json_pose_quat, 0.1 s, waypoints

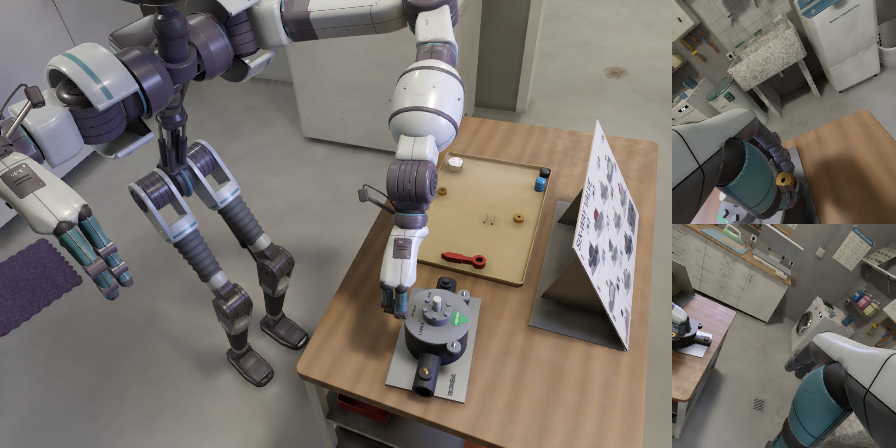R 496 -455 1293, 0 0 -100, 100 0 0, 119, tips 21 -14 152, 30 130 154, 6 130 155. L 721 -49 923, 0 0 -100, -47 88 0, 16, tips 21 -39 153, 33 -76 155, 9 -76 155. Base. Camera 1124 -569 1795, -52 49 -69, 76 64 -12
{"right": {"position": [0.496, -0.455, 1.293], "rotation": [0.000, 0.707, 0.707, 0.000], "gripper": 0.119, "thumb": [0.021, -0.014, 0.152], "index": [0.030, 0.130, 0.154], "middle": [0.006, 0.130, 0.155]}, "left": {"position": [0.721, -0.049, 0.923], "rotation": [0.003, -0.243, 0.970, 0.001], "gripper": 0.016, "thumb": [0.021, -0.039, 0.153], "index": [0.033, -0.076, 0.155], "middle": [0.009, -0.076, 0.155]}, "base": [0.000, 0.000, 0.000]}

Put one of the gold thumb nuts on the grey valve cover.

{"right": {"position": [0.496, -0.456, 1.293]}, "left": {"position": [0.719, -0.050, 0.923], "rotation": [-0.001, -0.041, 0.999, 0.001], "gripper": 0.002, "thumb": [0.022, -0.054, 0.150], "index": [0.032, -0.068, 0.153], "middle": [0.009, -0.069, 0.153]}, "base": [0.001, 0.000, 0.000]}
